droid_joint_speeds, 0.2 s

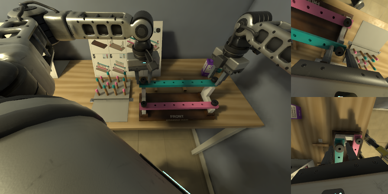R joints 87 -6 -85 39 -96 91 81, 562 17 157, 0 0 -100, -59 -81 0, 38. L joints 84 66 -86 121 87 -90 -80, 370 259 156, 1 0 -100, -70 72 0, 38. Torso joints 464. Base. Head 37 53. Camera 99 45 489, 49 37 -79, 60 -80 0

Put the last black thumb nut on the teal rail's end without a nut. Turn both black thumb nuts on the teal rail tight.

[0.00, -0.02, -0.05, -0.04, 0.04, -0.03, -2.06, 0.65, -0.06, -0.01, 0.04, -0.01, -0.03, -0.01, 2.03, 0.65, 0.010, 0.000, 0.000, 0.00, 0.00, 0.00]
